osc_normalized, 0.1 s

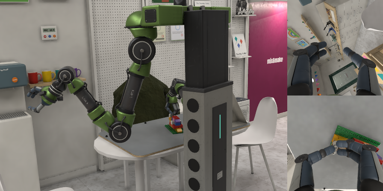R 472 -469 822, 0 -1 -100, -99 13 0, 2, tips 0 -9 128, 12 11 130, -12 11 130. L 491 550 1112, 91 28 -29, -39 38 -84, 43, tips 0 31 145, 12 -29 146, -12 -29 146. Base. Camera -913 1263 1422, 68 -71 -20, -73 -68 -4

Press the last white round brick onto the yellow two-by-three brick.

[0.001, -0.005, 0.008, 0.000, 0.000, 0.000, 1.00, 0.000, -0.015, 0.002, 0.000, 0.008, 0.001, 0.000, 0.013, 0.001, 0.000, 0.000, 0.000, 0.000, 0.000, 0.000, 0.32, 0.000, 0.000, 0.000, 0.000, 0.000, 0.000, 0.000, 0.000, 0.000, 0.000, 0.000, 0.000]
